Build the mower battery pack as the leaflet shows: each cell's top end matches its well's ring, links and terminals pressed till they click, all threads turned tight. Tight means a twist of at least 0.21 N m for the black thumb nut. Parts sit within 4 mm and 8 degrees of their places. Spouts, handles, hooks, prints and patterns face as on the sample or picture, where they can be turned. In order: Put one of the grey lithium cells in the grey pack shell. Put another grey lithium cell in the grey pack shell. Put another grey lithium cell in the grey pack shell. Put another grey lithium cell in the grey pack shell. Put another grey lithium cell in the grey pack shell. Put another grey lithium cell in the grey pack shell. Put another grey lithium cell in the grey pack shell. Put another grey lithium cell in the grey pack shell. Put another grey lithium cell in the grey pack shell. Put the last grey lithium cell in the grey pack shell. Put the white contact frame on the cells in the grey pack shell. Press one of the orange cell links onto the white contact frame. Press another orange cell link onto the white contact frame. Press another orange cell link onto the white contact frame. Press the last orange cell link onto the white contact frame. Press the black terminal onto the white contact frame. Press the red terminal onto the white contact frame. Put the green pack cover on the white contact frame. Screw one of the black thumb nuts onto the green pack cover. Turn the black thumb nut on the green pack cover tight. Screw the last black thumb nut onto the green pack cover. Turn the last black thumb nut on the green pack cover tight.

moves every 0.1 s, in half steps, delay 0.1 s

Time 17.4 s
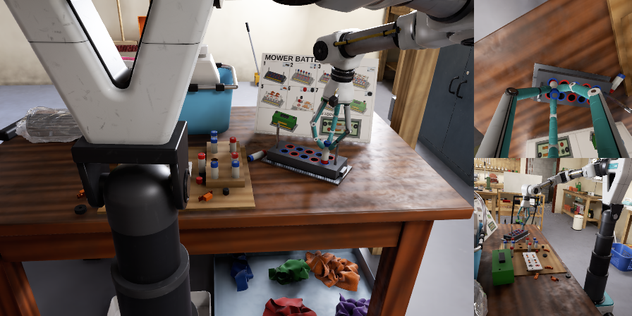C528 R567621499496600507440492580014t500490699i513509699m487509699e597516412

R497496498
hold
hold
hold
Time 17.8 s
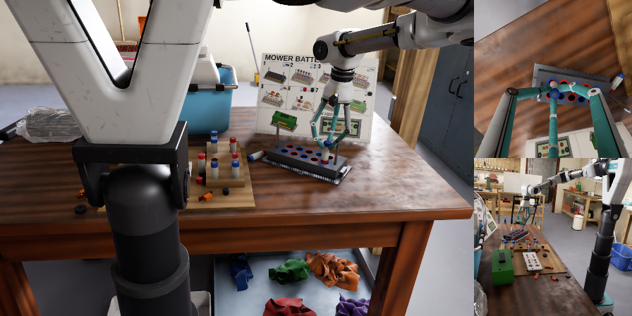C528 R567620499496600506440492580014t500490699i513509699m487509699e597516412

R499492497
R499488497
R498486499
hold
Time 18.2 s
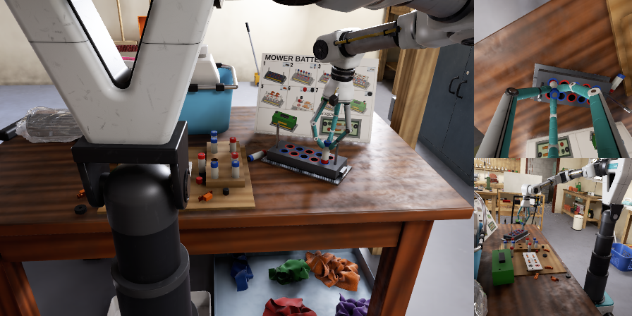C528 R567620499496600506440492580014t500490699i513509699m487509699e597516412

hold
hold
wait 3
R497500498498500499500
R497504498495500497500
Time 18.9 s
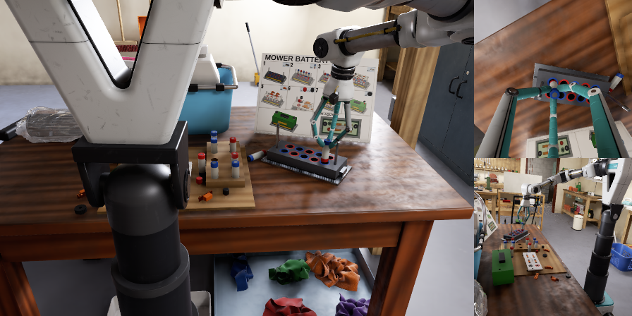C528 R567619499496600506440492580014t500490699i513509699m487509699e597516412

R497508498494500494500t500514495i471488487m530489487
R498510499
R498512499
R498512499
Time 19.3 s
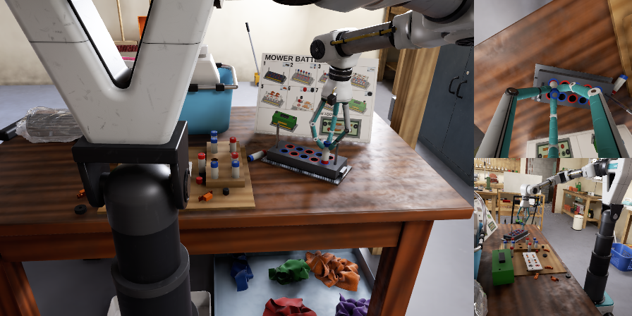C528 R567621499498600503440496580014t500490699i513509699m487509699e596517414

R497512498
R497510498
R497510498
R499510497
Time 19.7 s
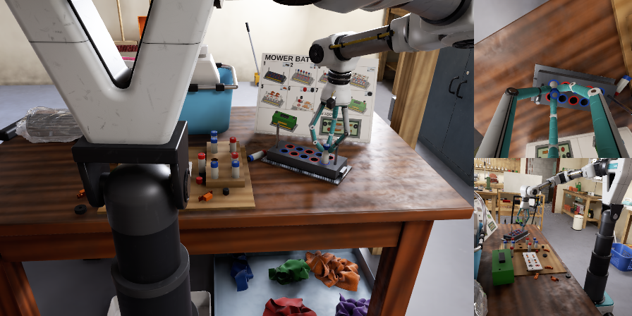C528 R567623499498600503440496580014t500490699i513509699m487509699e595518414

R499512497
R498512499
R497512498
R497510498
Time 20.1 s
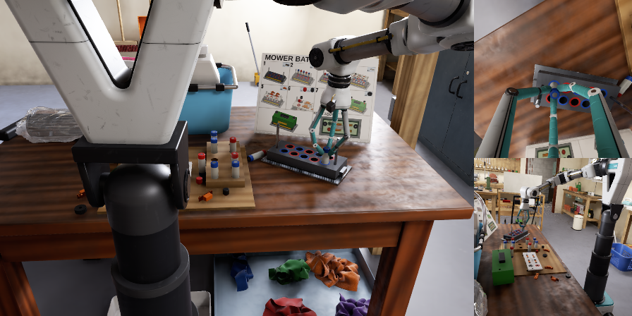C528 R567626499498600503440496580014t500490699i513509699m487509699e595519415

R497508498
hold
hold
R499498497
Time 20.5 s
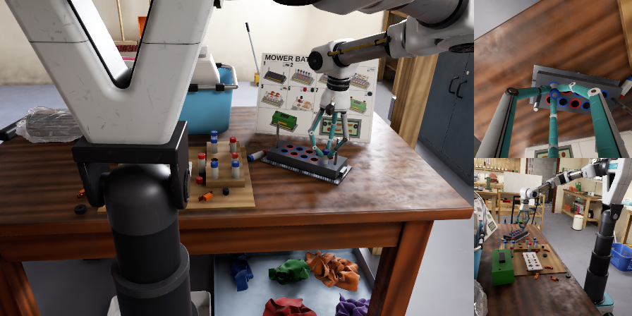C528 R567627499498600503440496580014t500490699i513509699m487509699e594520415

hold
Rt500513496i471489487
Rt500510497i477492491m523491491
Rt500503499i492497498m508497498
Rt500499500i501500500m499500500
Rt500499500i501500500m499501500
Rt500498500i501501500m499501500
Rt500498500i501501500m499501500
Rt500493500i504503500m496502500
Rt500492500i505502500m495502500
